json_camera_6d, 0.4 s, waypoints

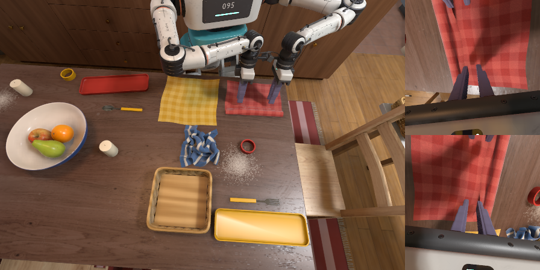R 176 -173 880, -3 66 75, -5 75 -66, 20. L 322 -169 881, -4 66 75, 5 -75 66, 20. Base. Camera 754, 2 -43 -90
{"right": {"position": [0.176, -0.173, 0.880], "rotation": [0.998, 0.061, -0.013, -0.054, 0.748, -0.662], "gripper": 0.020}, "left": {"position": [0.322, -0.169, 0.881], "rotation": [-0.998, -0.062, 0.008, 0.052, -0.748, 0.662], "gripper": 0.020}, "base": [0.000, 0.000, 0.000]}

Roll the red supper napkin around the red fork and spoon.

{"right": {"position": [0.177, -0.207, 0.871], "rotation": [0.998, 0.060, -0.014, -0.060, 0.880, -0.472], "gripper": 0.025}, "left": {"position": [0.324, -0.199, 0.871], "rotation": [-0.998, -0.062, 0.006, 0.057, -0.880, 0.471], "gripper": 0.025}, "base": [0.000, 0.000, 0.000]}
